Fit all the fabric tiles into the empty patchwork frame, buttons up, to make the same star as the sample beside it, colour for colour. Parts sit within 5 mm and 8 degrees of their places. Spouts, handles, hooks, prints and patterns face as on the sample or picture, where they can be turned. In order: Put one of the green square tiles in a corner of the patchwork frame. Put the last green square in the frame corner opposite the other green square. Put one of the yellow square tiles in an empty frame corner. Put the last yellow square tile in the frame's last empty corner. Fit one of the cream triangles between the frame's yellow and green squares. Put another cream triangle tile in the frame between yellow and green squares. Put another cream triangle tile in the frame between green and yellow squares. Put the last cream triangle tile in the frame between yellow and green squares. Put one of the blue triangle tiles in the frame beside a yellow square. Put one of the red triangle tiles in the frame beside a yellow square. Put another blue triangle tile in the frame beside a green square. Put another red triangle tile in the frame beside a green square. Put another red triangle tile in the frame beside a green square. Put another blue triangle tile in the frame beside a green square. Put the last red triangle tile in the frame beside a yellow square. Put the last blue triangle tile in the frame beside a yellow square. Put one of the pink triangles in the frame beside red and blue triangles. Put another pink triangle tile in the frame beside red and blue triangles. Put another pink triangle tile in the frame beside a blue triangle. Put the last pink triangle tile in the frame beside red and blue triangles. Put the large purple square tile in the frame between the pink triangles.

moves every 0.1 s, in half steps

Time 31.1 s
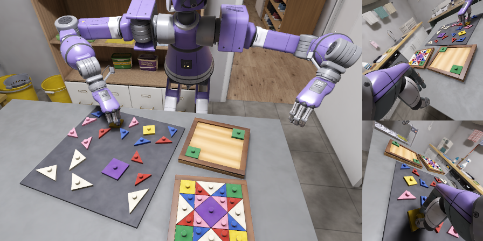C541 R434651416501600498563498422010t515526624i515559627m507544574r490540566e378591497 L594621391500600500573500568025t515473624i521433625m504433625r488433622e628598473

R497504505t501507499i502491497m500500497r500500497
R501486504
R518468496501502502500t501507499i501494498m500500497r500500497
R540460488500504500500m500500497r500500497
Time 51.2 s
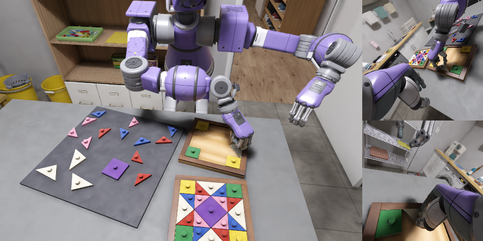C541 R549648385500600500562500422014t515526624i515567626m506544569r490540562e460599421 L594621391500600500573500568025t515473624i521433625m504433625r488433622e628598472

R494472498m500500505r500500504
R480470499t500501500e480478497
R459476497500498500500e459480497
R435486495m500500502r500500501e435490501
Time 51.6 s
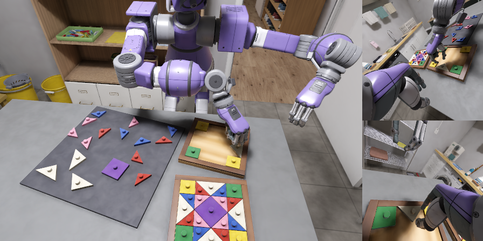C541 R543643384500600500563500422014t515527624i515567625m506544573r490540565e455596420 L594621391500600500573500568025t515473624i521433625m504433625r488433622e628598472

R417496494e422498506
R403500491e410502513
R397502491502498501500e406502520
R392500492e402500528
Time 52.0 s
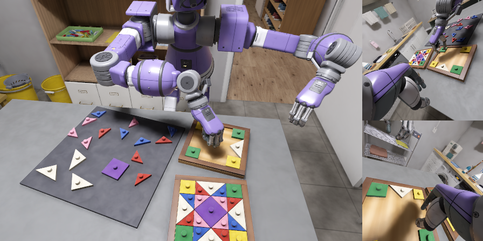C541 R521642382500600500563500423014t515527624i515567625m506543574r490540566e436596423 L594621390500600500573500568025t515473624i521433625m504433625r488433622e628598473

R392500492500498500500e406498533
R393500490
R393500490
R392502492
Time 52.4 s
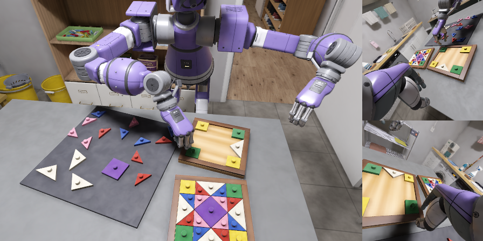C541 R501642380500600499564499423014t515527624i515567625m506543574r490540566e416596431 L594621391500600500573500568025t515473624i521433625m504433625r488433622e628598472

R392502492502498501500
R390500491e437492549
R391500490
R391498490499498502500
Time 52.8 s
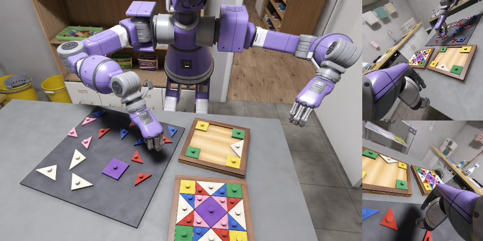C541 R474642378500600500565500424014t515527624i515567625m506543574r490540566e401595442 L594621391500600500573500568025t515473624i521433625m504433625r488433622e628598472

R390500491
R392500492
R390500491e465496546
R393502490502498501500e473494538
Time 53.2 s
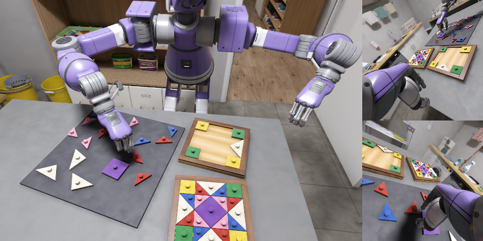C541 R453642376500600500565500424013t515527624i515567625m506543574r490540566e392595453 L594621391500600500573500568025t515473624i521433625m504433625r488433622e628598472

R391500490e478500536
R390500491500498500500e481500532
R392502492e485500527
R397504491e489500518
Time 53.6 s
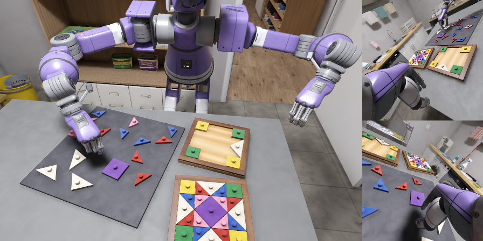C541 R426643374501600500566500425014t515527624i515567625m506543574r490540566e387595460 L594621391500600500573500568025t515473624i521433625m504433625r488433622e628598472

R409506492499498502500
R429510494
R447516496
R468520498
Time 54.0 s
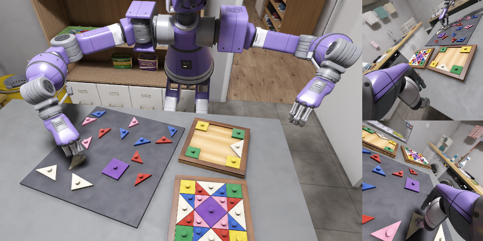C541 R413645373500600500567500426014t515527624i515567625m506543574r490540566e387596462 L594621391500600500573500568025t515473624i521433625m504433625r488433622e628598472

R482516497500500500500
R494510498
hold
hold
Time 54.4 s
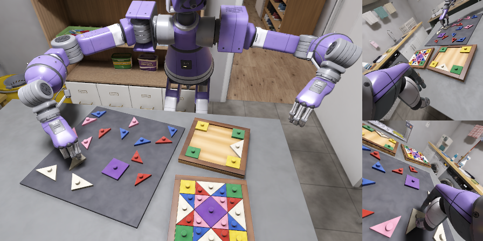C541 R411647373500600500567500426013t515527624i515567625m506543574r490540566e387597462 L594621391500600500573500568025t515473624i521433625m504433625r488433622e628598472

hold
R500510500t500504500i500495500
R498520499
R498520499t500504500i500495500
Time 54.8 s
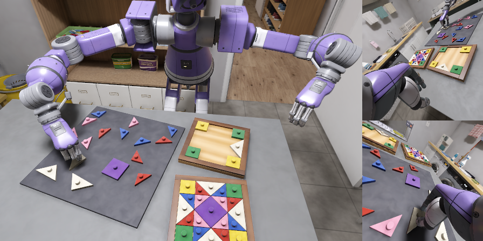C541 R410650372500600500567500426008t515530624i515563625m506544574r490540566e387598462 L594621391500600500573500568025t515473624i521433625m504433625r488433622e628598472

R500514500t500503500i501495500
Rt500503500i501495500
Rt500503500i501495500
Rt500504500i500494500
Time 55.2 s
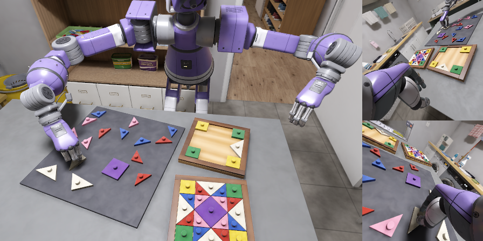C541 R411651372500600499567499426004t515533624i516559626m506544574r490540566e387599462 L594621391500600500573500568025t515473624i521433625m504433625r488433622e628598472

Rt501500500i500498499
Rt501504499i501494498m500500499r500500499
R498502501t501505498m500500497r500500497
R499486502t500507498i501493498
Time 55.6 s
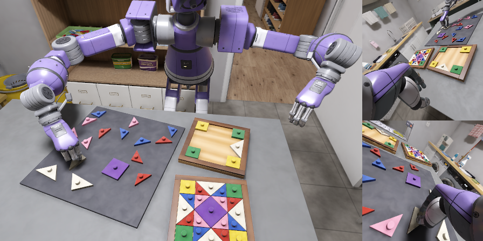C541 R410651373500600500567500426003t515533624i516558626m506544573r490540564e387599462 L594621391500600500573500568025t515473624i521433625m504433625r488433622e628598472

R504470501m500500497r500500497
R520460503500504500500m500500497r500500497
R537462508500506500500t500506499m500500497
R557474513500508500500m500500497r500501498
